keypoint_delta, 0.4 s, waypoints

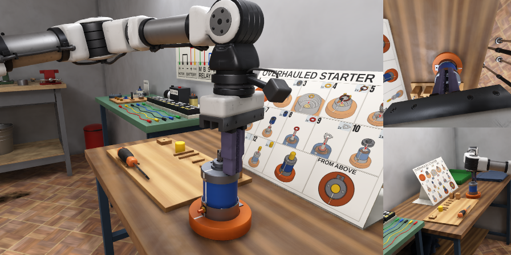R 65 174 413, 1 100 0, -70 0 -71, 7. Camera 298, 0 25 97, 100 2 0

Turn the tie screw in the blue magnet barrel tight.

R494500498523500478477500523
